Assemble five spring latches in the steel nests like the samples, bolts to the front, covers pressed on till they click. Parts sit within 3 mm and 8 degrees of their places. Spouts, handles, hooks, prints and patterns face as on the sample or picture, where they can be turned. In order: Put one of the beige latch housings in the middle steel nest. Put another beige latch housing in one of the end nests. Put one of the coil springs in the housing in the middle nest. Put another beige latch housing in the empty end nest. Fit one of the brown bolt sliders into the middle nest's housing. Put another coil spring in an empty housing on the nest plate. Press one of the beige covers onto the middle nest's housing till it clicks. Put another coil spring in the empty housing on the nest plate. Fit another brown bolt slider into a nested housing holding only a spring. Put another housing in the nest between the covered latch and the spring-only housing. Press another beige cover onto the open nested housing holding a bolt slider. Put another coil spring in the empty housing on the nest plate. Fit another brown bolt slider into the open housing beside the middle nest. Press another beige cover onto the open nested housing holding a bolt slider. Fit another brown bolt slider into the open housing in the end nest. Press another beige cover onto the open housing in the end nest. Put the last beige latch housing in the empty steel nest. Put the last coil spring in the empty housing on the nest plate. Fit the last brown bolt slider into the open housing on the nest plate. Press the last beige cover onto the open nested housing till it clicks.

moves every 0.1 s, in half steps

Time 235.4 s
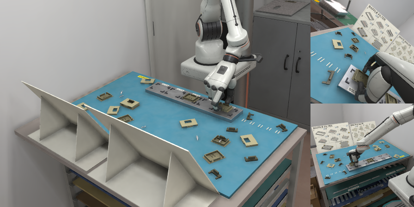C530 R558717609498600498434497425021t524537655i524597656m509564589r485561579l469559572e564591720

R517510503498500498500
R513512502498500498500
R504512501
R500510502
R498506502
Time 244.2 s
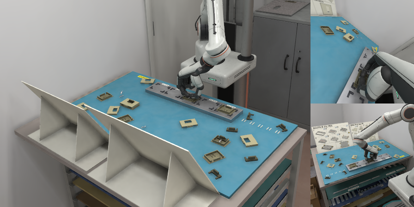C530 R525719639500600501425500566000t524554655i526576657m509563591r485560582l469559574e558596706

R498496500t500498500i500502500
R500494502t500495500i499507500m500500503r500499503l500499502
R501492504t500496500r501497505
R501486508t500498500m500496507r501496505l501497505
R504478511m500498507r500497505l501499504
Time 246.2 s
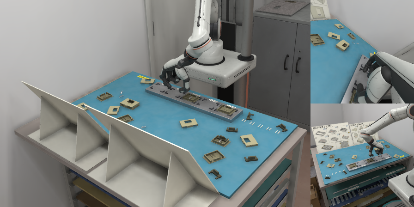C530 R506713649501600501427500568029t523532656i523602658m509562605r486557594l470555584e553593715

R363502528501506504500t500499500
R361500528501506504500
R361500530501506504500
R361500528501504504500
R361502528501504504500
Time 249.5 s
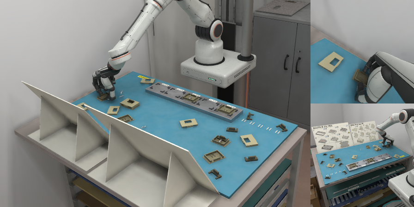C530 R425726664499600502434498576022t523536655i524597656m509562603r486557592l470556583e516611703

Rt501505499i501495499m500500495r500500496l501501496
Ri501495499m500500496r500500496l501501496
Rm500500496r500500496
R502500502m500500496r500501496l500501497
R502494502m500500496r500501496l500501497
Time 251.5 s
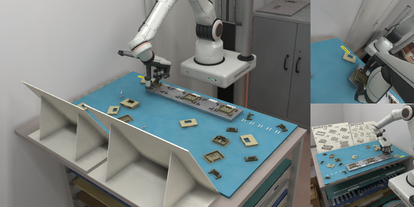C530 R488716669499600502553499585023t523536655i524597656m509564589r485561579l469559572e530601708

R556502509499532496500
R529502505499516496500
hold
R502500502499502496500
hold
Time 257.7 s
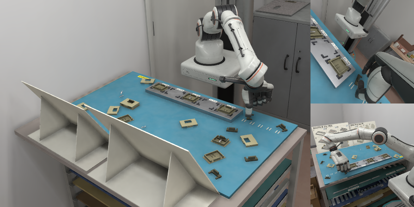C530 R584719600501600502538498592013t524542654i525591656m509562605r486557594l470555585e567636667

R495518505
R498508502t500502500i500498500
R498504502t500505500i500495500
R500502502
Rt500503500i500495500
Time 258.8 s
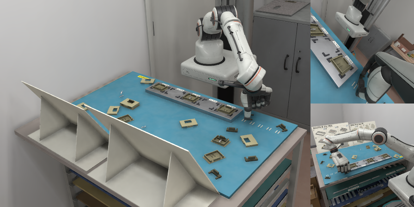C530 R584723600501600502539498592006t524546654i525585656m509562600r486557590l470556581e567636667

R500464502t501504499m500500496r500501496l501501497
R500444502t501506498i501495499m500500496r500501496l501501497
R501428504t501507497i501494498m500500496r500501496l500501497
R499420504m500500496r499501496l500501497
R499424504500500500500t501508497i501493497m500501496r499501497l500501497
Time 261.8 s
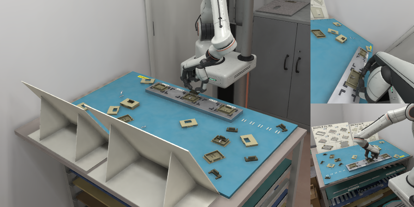C530 R530713644495600498430498571007t524546655i525585657m509564589r485561579l469559572e559594711

R488502492523498478500
R486502492525500478500
R488504492525500478500
R488504492525498478500
R488504492525498478500
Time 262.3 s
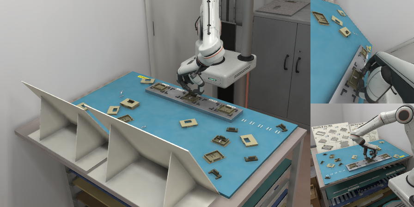C530 R528714642517596522428496570007t524546655i525585657m509564589r485561579l469559572e554601698

R491506493525498479500
R491506495520498484500
R496508499509498492500
hold
R500502502500500500500
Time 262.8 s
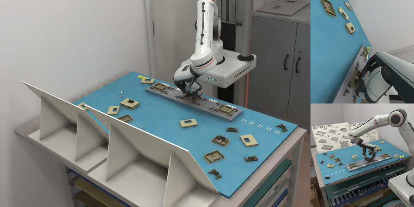C530 R527715642527589536427495568007t524546655i525585657m509564589r485561579l469559572e551607690

hold
R498502500
R499500504493500505500
R503498508482500515500
R508496511475500522500
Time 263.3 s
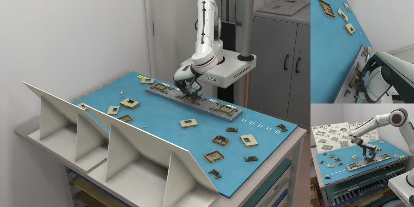C530 R527716642523592531427496568007t524546655i525585657m509564589r485561579l469559572e552605692

R508496511472500525500
R508500511470500525500
R508502511470500525500
R508502511472500523500
R506502511477500518500
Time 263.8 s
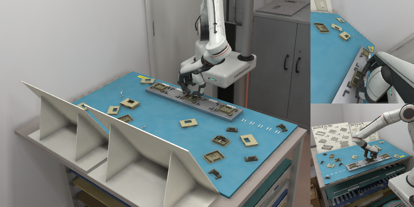C530 R527717642500600504428497569006t525547655i526584657m509564589r485561579l469559572e558596707

R506502509486500513500
hold
R498500502498500500500
hold
hold
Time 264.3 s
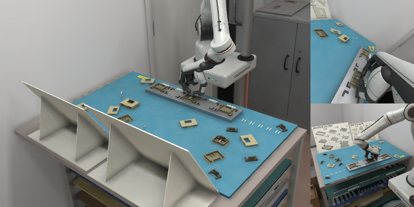C530 R528717643494600497428498569006t525547655i526584656m509564589r485561579l469559572e559594710

hold
Rt500504499i500497499
Rt500499500i500499500
R500498502i500501500
R500496502t500498500i500502500
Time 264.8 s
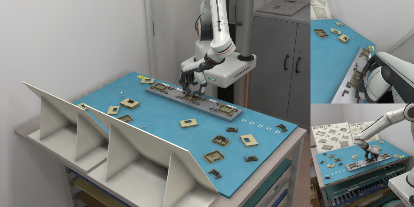C530 R528717643494600497428498569007t525546655i525584656m509564589r485561579l469559572e559594710

Rt500497500i500504500m500500501r500500501l500500501
R498494502t500496500i499506500m500499507r500499502l500499502
R498486502i499505500m500497510r500497509l501497507
R498474502m500498511r500498506l501498504
R500464502m499500508r501496506l501498507
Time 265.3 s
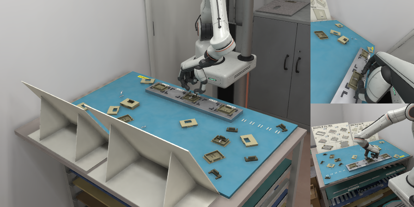C530 R528713643494600497428498569013t525542655i524591656m509561601r486558587l469557578e559594712

R500462502m499501505r501498505l501499506
R500474502m500500503
hold
R498498500m500500501r499501502l501500501
hold
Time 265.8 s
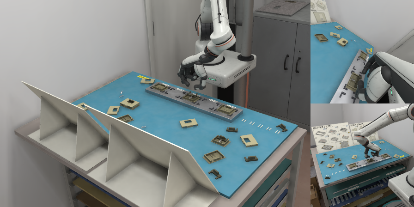C530 R528709642494600497428498569013t525542655i524592657m509561605r486557592l470556584e559593714

Ri500501500r500501502
R501500504504500497500
R501502504509498492500r500500501
R503506506516496485500
R505510507523494478500
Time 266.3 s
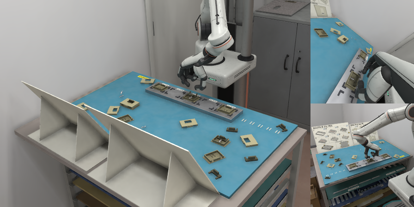C530 R529710644502600506426498568014t525542655i525592657m509562605r486557594l470556584e559594712

R505508507519496481500
R503504506512496488500
R501500504
R500500502
hold
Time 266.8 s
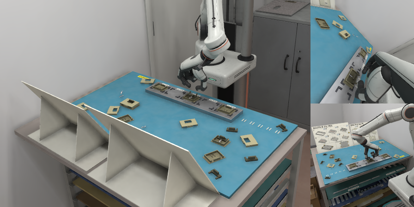C530 R530711645510598514425498566014t525542655i525592657m509562605r486557594l470556584e557596707

hold
R498500502504502497500t499497500i499502500
R498500502510502490500t499491501i499508500
R498504500519502482500t499491501i499508500
R498506500525504478500t499494500
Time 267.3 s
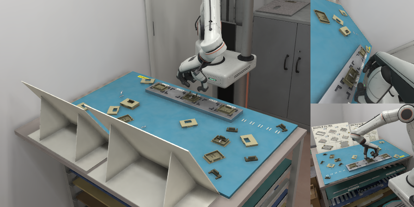C530 R531711645519595524426498567026t523533656i523600657m509562605r486557594l470556584e556598703

R498506500521504480500
R500504502514502487500
hold
R500500502502500498500
hold
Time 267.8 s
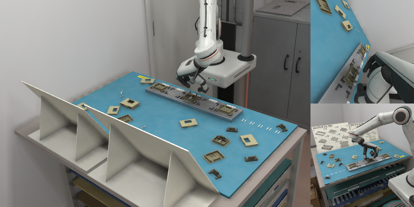C530 R531712645528590532426498568028t523532655i523601657m509562605r486557594l470556584e553602696

hold
R496504501498496500500
R494512501498490500500
R496518501
R498520502
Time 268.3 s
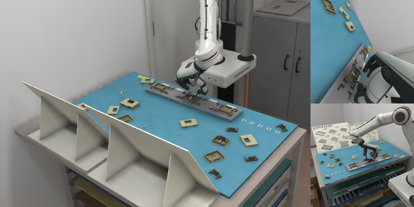C530 R530715645526591533424498564028t523532655i523601657m509562605r486557594l470556584e553603695

R498514502
hold
R500500502
R500500502t501506500i500498500
Rt501508500i501492500
Ri501495500
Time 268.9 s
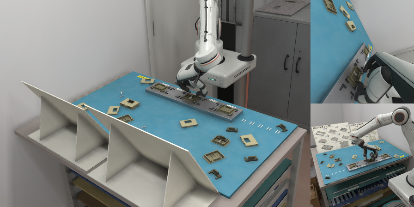C530 R530717645526591533424499565021t524537655i524598657m509562605r486557594l470556584e553603694

Ri501495500
Rt500498499i500498499
Rt500501498i500496498m500500498r500500498l500500498
Rt500504498i501494498m500500495r500500496l500500496
Ri501495498r500500496l501500496
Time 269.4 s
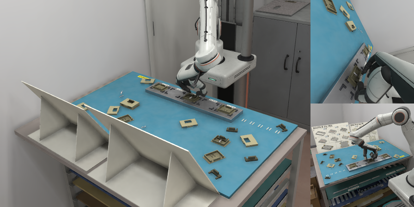C530 R530717645526591533424499565019t524537654i524594656m509562603r486557592l470556582e553603694

Rt500503499i500498499m500500495r500500496l501501496
Rt500502499m500500496r500500496l501501496
Rm500500496r500501496
Rt500503499i500497499m500500496r500501497l500501497
Rm500501497r499502498
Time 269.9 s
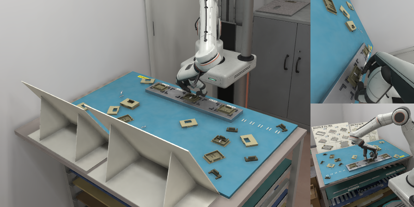C530 R530717645526591533424499565019t524537654i524594656m509562596r486557586l470557577e553603694

hold
hold
R498492502
R498484502
R491476495495500505500
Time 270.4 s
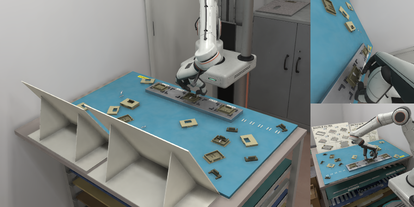C530 R530715645526591533424499565020t524537654i524594656m509563594r486558584l470558576e553603695

R481474485488500510500
R462484470477500520500
R446498457466500528500
R434504446459500535500t501504499r500501499
R429506443456502538500i501496499m500500499r500502498l500501499
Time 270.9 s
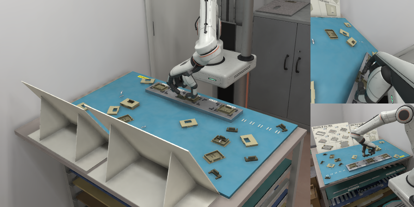C530 R517713634506599510424498565020t524537654i524594656m509563594r486559584l470558576e554600700

R429512439454502538500t501505499i501495499m500501498r500501497l500501498
R429522441454502540500i501494498m500501497r500501497l500501498
R439536450459500535500t501506498m500501497r500501497l500501498
R450542458466500528500t500507498i501493498
R467532473477500518500
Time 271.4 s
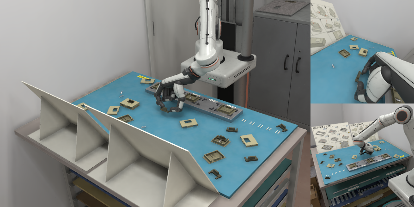C530 R497722616474593473425499567020t524538655i524594657m509564590r486561580l469559573e553601697

R484520489488500510500t500508498m500500499
Ri501493497r499501499
Rt501507498i501494497
Rt500504498i500496498
Rm500499502r500499501l501499501
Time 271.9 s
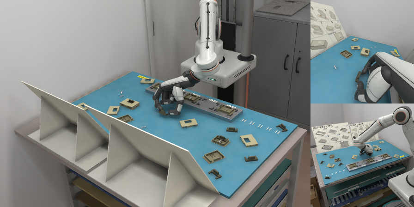C530 R496723615471591470425499567020t524538655i524594657m509564589r485561579l469560572e553602696

R500500502m500499503r500499502l501499502
R498502502t500504499m500499503r500499503l501499502
R498504502m500500502l501499502
R498506502
R500506502
